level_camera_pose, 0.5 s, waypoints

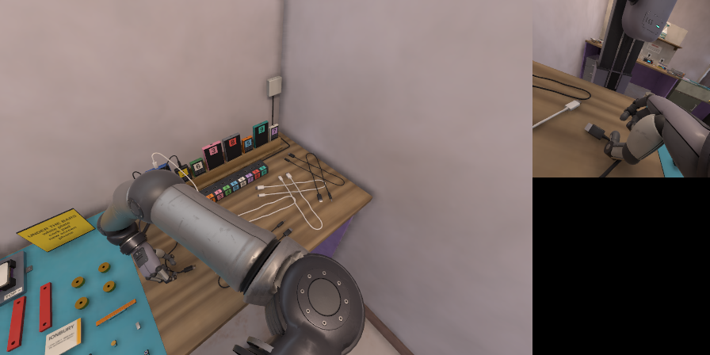R -248 606 227, 52 85 7, 40 -17 -90, 12, tips 14 22 90, 15 57 91, 6 37 63, -8 34 55. Base. Head -63 46. Camera 1492, 0 72 69, 100 0 0
R438652307552585507540483410012t500500500i500500500m500500500r500500500 B500500500 E500500

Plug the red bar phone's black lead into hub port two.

R444657309553585505541479411013t500499500
